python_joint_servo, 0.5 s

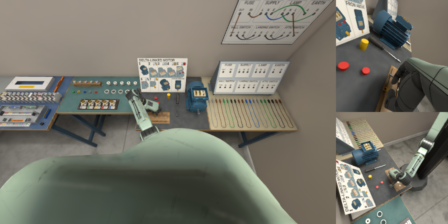R joints -45 27 61 -32 -107 118, 520 282 42, 1 1 -100, 22 -97 0, 7, tips 22 38 129, 24 75 131, 8 52 89, -13 49 80. Torso joints 752. Base. Camera 92 21 914, 46 15 -88, 31 -95 0
arm.servo_j([-0.791, 0.469, 1.067, -0.561, -1.861, 2.065])
arm.gripper.move(0.007)
arm.move_thumb(0.022, 0.038, 0.129)
arm.move_index(0.024, 0.075, 0.131)
arm.move_middle(0.008, 0.052, 0.089)
arm.move_ring(-0.013, 0.049, 0.080)
torso.move(0.752)
base.move(0.000, 0.000, 0.000)

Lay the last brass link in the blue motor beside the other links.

arm.servo_j([-0.803, 0.468, 1.021, -0.548, -1.834, 2.097])
arm.gripper.move(0.006)
arm.move_index(0.023, 0.074, 0.131)
arm.move_middle(0.008, 0.053, 0.089)
